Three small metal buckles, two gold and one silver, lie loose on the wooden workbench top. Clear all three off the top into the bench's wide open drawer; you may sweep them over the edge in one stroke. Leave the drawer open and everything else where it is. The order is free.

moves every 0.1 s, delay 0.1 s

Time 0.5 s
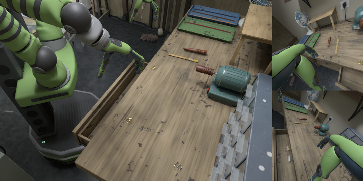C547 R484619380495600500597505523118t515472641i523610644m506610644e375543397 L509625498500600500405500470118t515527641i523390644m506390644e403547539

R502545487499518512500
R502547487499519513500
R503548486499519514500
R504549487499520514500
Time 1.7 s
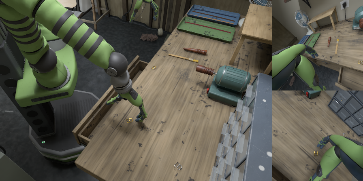C547 R487661369461592509588540474118t515472641i523610644m506610644e411545390 L509625498500600500405500470118t515527641i523390644m506390644e403547539

hold
hold
hold
R496502501i500504500
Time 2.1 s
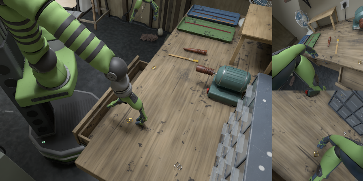C547 R487663369463592509588538473118t515472641i523608644m506609644e411545390 L509625498500600500405500470118t515527641i523390644m506390644e403547539

R490501503m500502500
R483501505i500505499
R473501508i500504499 L498499500
R464501510500500503500
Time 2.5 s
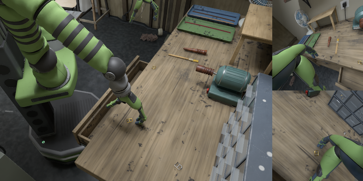C547 R485663369463593509589538473118t515472641i523615643m506611644e408544391 L509626498500600500405500470118t515527641i523390644m506390644e403547539

R454501513i500497501m500499500
R448501515501500504500i500495501
R445501516i500494502
R445501516501500504500i500494502
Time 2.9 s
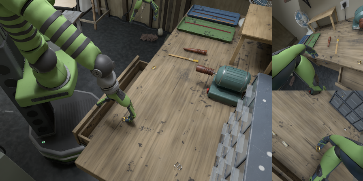C547 R472663373463592509588538473118t515472641i523614643m506610644e397541396 L509625497500600500405500470118t515527641i523390644m506390644e403547539

R449501515i499494502
R456500512501500504500
R474495503500501502500i499495501
R495490492500503501500i500496501
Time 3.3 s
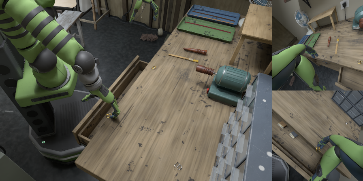C547 R456662377461592509588540473118t515472641i523610644m506610644e385540401 L509625498500600500405500470118t515527641i523390644m506390644e403547539

R519488479498505498500i500499500
R536489470498507497500i501502499
R547492464497507495500i501503499
R552494461497508494500
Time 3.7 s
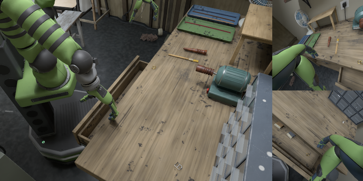C547 R462659371464593510587538468118t515472641i523609644m506610644e391540399 L509625498500600500405500470118t515527641i523390644m506390644e403547539

R554496460496508494500i500501500
R555498460496509494500
R556500460495509493500
R556500460495509493500
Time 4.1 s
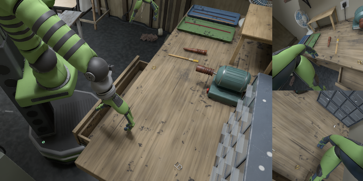C547 R481659357470595510585531458118t515472641i523610644m506610644e405543391 L509625497500600500405500470118t515527641i523390644m506390644e403547539

R556501460495508493500
R557501460496508493500
R557503460496508493500
R557504460496509493500
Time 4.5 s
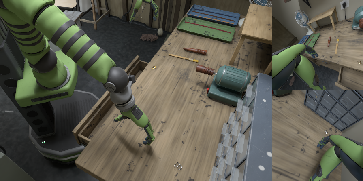C547 R500659344478597508583523449118t515472641i523610644m506610644e419549384 L509625497500600500405500470118t515527641i523390644m506390644e403547539

R557505461495509493500
R557506461496509493500
R552508464496508494500e540529482
R546510468496506494500
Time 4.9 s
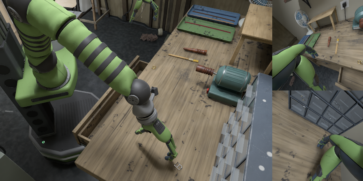C547 R520662331485599506578515440118t515472641i523610644m506610644e433558379 L509625497500600500405500470118t515527641i523390644m506390644e403547539

R532514477497504496500
R520517485
R508513493
hold
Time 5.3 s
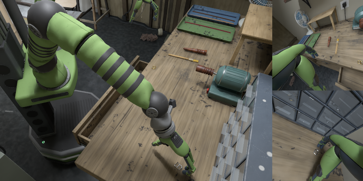C547 R531667323489599505576511436118t515472641i523610644m506610644e441565375 L509625497500600500405500470118t515527641i523390644m506390644e403547539

R499501500m500501500
hold
hold
R492500507501500501500i500501500
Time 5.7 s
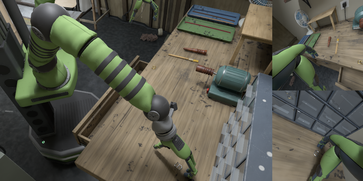C547 R532668322490599504576510436118t515472641i523610644m506610644e441565375 L509625498500600500405500470118t515527641i523390644m506390644e403547539

R485500514502500502500m500502500
R476499523503500503500
R468498529503500504500
R461497534504500505500m500498501
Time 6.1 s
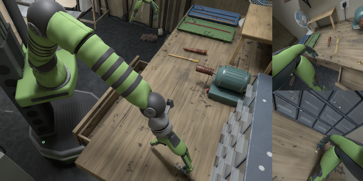C547 R526667328489599505576512436118t515472641i523612644m506613643e438561377 L509625497500600500405500470118t515527641i523390644m506390644e403547539

R455497538505500506500
R450497542506500506500i500498500m500497501
R446497544506501507500
R445497546506501507500i500499500m500496501
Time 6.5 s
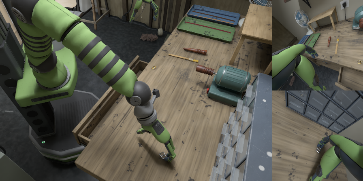C547 R511666340484598510575519436118t515472641i523610644m506613643e427553382 L509625497500600500405500470118t515527641i523390644m506390644e403547539

R444496546506501507500m500496501
R444497547507500507500i500501500m500496501
R444497547507500507500
R445497546507500507500
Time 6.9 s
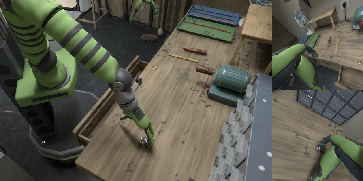C547 R494665355478596516573527437118t515472641i523611643m506610644e414546388 L509625498500600500405500470118t515527641i523390644m506390644e403547539

R445497546506500508500
R445497546506500508500i500498501
R445497546506500508500i500497501m500501500
R446498545507500507500i500496501
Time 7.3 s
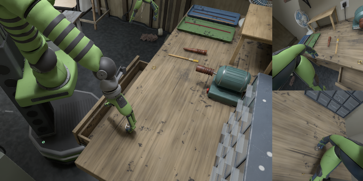C547 R477663370472594521571535439118t515472641i523613643m506608644e401542393 L509625498500600500405500470118t515527641i523390644m506390644e403547539

R449498542507500507500m500502499
R454498538506500507500i500496501
R460498533505500506500e472497515
R469496526i500496501
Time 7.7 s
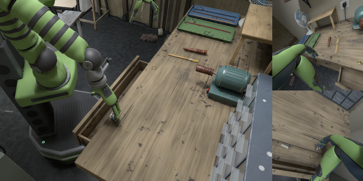C547 R462662382467591526569542441118t515472641i523610644m506610643e388541398 L509626497500600500405500470118t515527641i523390644m506390644e403547539

R478493518i500497501
R487493510
Ri500502500
hold
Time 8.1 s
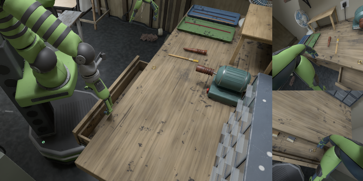C547 R456660387465590528568545442118t515472641i523608644m506610643e383540401 L509625497500600500405500470118t515527641i523390644m506390644e403547539

hold
R499499501
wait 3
R498498501
hold
hold
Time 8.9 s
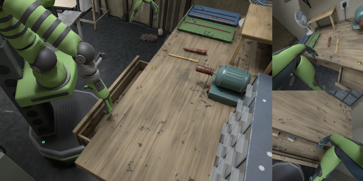C547 R456660387465589528568545442118t515472641i523610644m506610643e383540401 L509625497500600500405500470118t515527641i523390644m506390644e403547539

hold
hold
R501488492 L500504494500503500500
R504476482 L501510486500506501500
R508461470500500500500 L502518475501511502500
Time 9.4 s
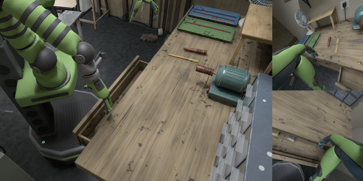C547 R456659386465589528568545442118t515472641i523610644m506610643e382540401 L509626497500600500404500472118t515527641i523390644m506390644e404548538

R511454463 L503523468501514502500
R511454463 L504528463501516502500
R509460467 L505531461500517502500
R505473479 L506532460500518503500
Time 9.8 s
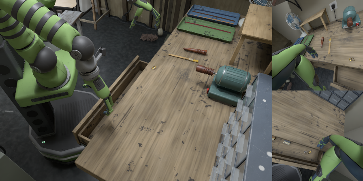C547 R460645374465589528568545442118t515472641i523610644m506610643e380541400 L510634486497600502401498486118t515527641i523390644m506390644e410551534

L507533461500518503500
L507534461501518503500
L507535462501518502500
L508536462501518502500
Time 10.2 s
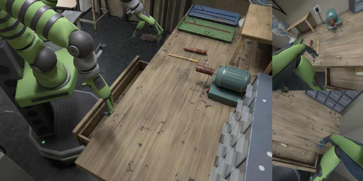C547 R461640370465589528568545442118t515472641i523610644m506610643e380541400 L513645473494600504400494507118t515527641i523390644m506390644e420558529

L508536463500518502500
L508535467500516502500
L507533472500514502500
L504531479500510501500
